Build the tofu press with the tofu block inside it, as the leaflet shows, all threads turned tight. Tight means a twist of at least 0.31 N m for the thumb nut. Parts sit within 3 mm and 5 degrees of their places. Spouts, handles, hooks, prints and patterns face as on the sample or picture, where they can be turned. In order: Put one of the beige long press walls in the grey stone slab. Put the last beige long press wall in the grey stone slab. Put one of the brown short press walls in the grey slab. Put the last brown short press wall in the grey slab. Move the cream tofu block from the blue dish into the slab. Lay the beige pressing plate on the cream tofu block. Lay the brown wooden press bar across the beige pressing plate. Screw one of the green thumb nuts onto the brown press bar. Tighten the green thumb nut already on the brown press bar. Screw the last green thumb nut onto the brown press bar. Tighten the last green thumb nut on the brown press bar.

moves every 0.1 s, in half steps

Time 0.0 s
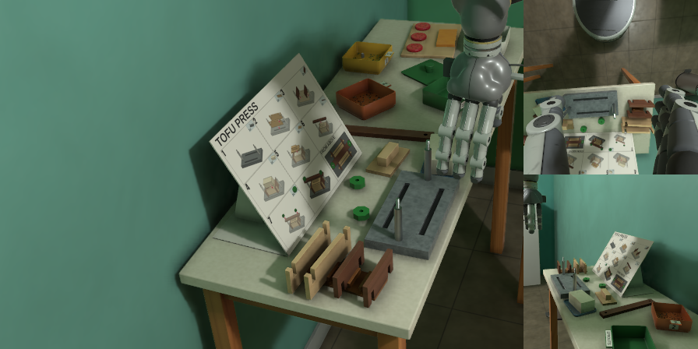C534 R577684532500600500446500416152t500408676i530590678m500590678r470590678e662574503

Rt500501500i500499500m500499500r500499500
R494492499t500509500i500491500m500491500r500491500
R486478500500502500500t500512500i500488500m500488500r500488500
R468474500500510500500t500511499i500489499m500489499r500489499
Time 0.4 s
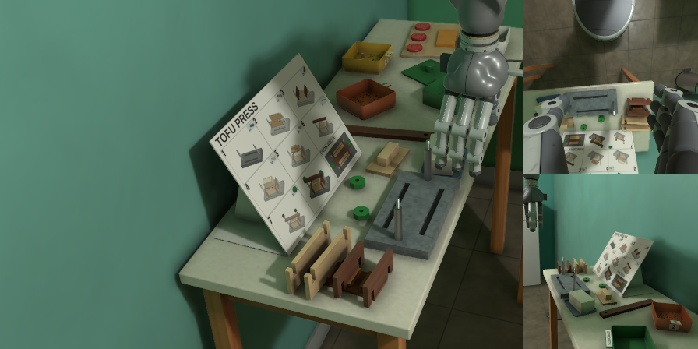C534 R574681532500600500444500417139t500417677i530579679m500579679r470579679e662574503

R450476501500522500500t500508499i500490499m500490499r500490499
R434482500498532501500t500507500i500489500m500489500r500489500
R426488498498536501500t500506500i500488500m500488500r500488500
R423492497498536501500t500507500i500488500m500488500r500488500
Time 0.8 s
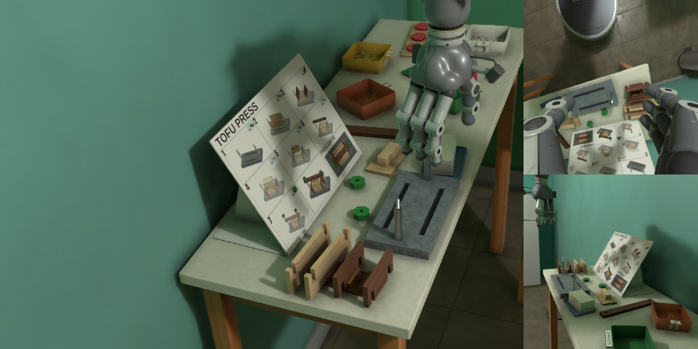C534 R559677532500600499426499433117t500426676i530566678m500566678r470566678e652578506

R421494499501536502500t500507499i500488500m500488500r500488500
R421496499501536502500t500508499i500488500m500488500r500488500
R420498497499538503500t500509500i500488500m500488500r500488500
R421502499499538503500t500510500i500488500m500488500r500488500
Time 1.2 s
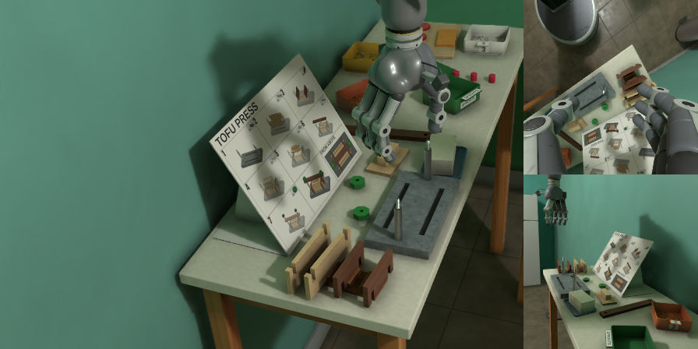C534 R542677531499600499410499457093t500435676i530551678m500551678r470551678e638586509

R421508499499536503500t500511500i500488500m500488500r500488500
R424516499499536503500t500511500i500488500m500488500r500488500
R427524500499536503500t500511500i500488500m500488500r500488500
R430534500499536503500t500510500i500488500m500488500r500488500
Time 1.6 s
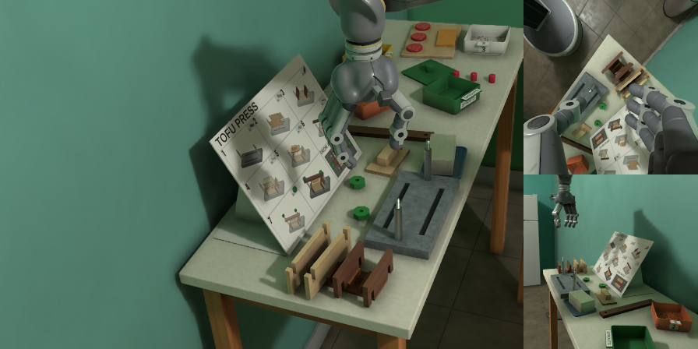C534 R527680531498600499402498480070t500445676i530539678m500539678r470539678e624598510

R434544500501536504500t500512500i500488500m500488500r500488500
R443554498502536503500t500512500i500488500m500488500r500488500
R453562499501538502500t500512500i500489500m500489500r500489500
R461570500499538503500t500512500i500495500m500495500r500495500
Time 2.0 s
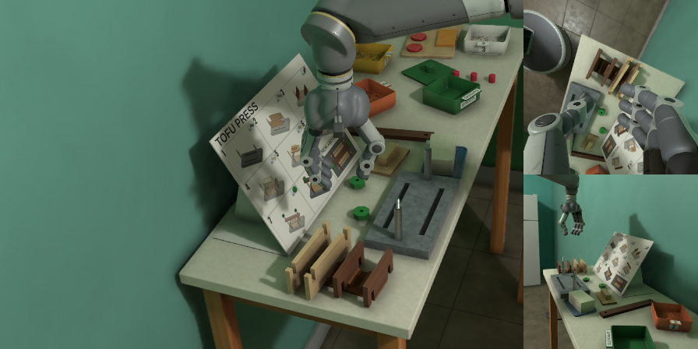C534 R513693531498600500401498513040t500460676i530523678m500523678r470523678e612612509

R470574502501536504500t500512500i500496500m500496500r500496500
R478574500501536504500t500513500
R483576500501536504500t500512500
R486576500501536502500t500505498i500497499m500497499r500497499
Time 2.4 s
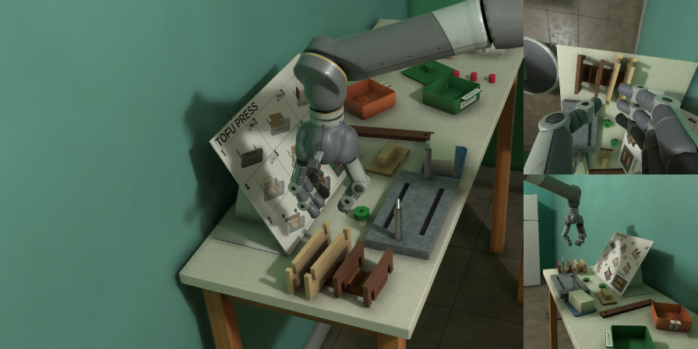C534 R508710531496600502408496540024t500474676i530521678m500521678r470521678e606621508

R491576501501536502500t500504500i500499500m500499500r500499500
R494568499501528502500t500504498i500498499m500498499r500498499
R500554500501514502500t500510498i500496499m500496499r500496499
R500538500t500501500i500499500m500499500r500499500
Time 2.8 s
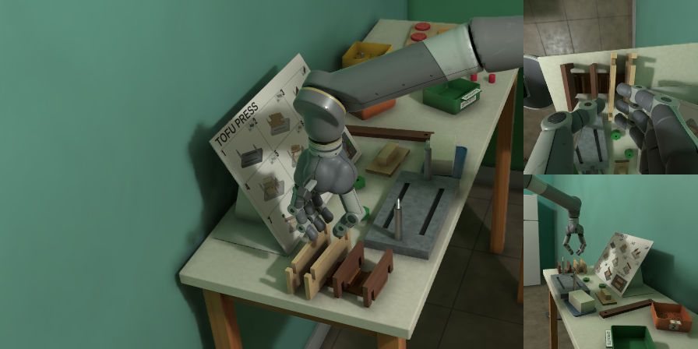C534 R507724531496600503417495555015t500480674i530518677m500518677r470518677e602627507

R501524502t500504500i500498500m500499500r500499500
R501514502t500497502i500503501m500503501r500503501
R500506500
R500502500500502500500
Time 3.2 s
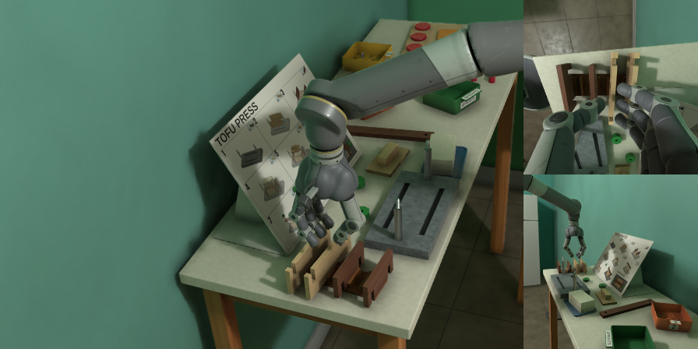C534 R507727531496600503416495555017t500479676i530519678m500519678r470519678e602628508

hold
Rt500499500
R500500500
hold
R498502501
R496506501
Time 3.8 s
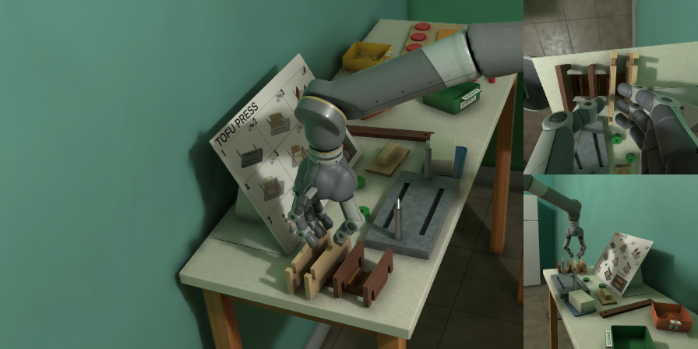C534 R507727531496600503417495555020t500477676i530520678m500520678r470520678e602629508

R496508501
R497510499
R497508499
R497508499499498503500
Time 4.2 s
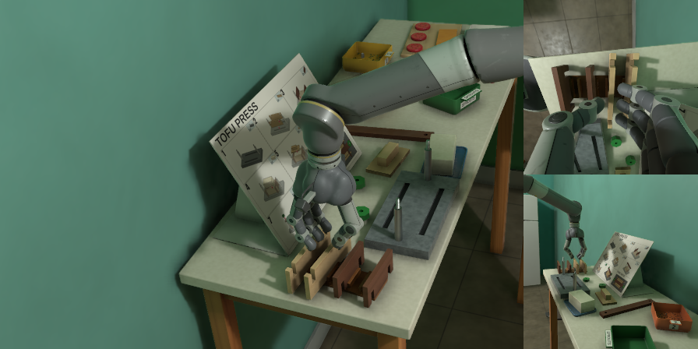C534 R506729531496600503417495555020t500477676i530520678m500520678r470520678e601631508

R497508499
R498510501
R500510500
R500510500
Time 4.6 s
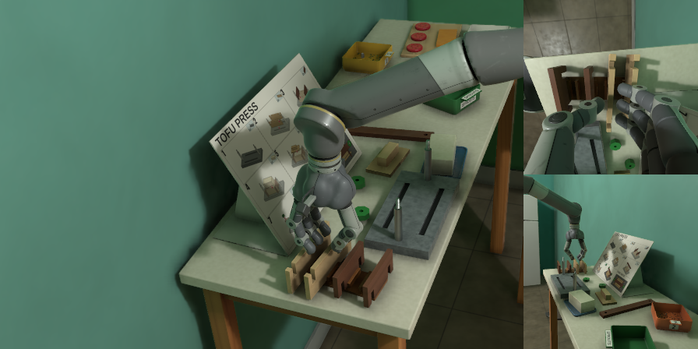C534 R506731531495600503416495555020t500477676i530520678m500520678r470520678e601632508

R500510500
R501510502
R500510500
R500510500
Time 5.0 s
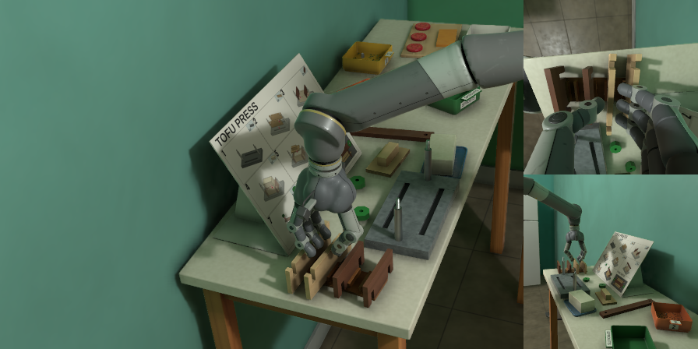C534 R506734531495600503416495555020t500477676i530520678m500520678r470520678e600633508

R500510500
R500510500
R500508500
R500508500
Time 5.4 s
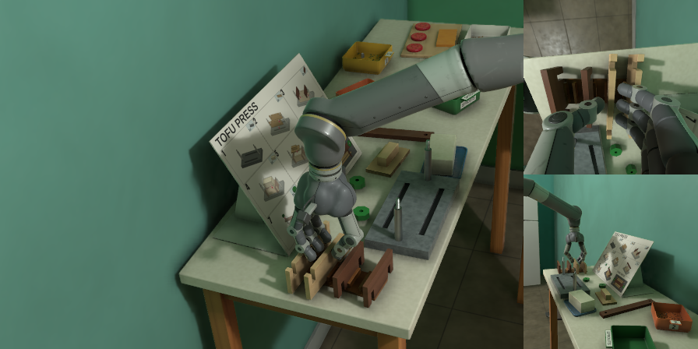C534 R506736531495600503416495555020t500477676i530520678m500520678r470520678e600634508

R501510502
R501510502
R500508500
hold
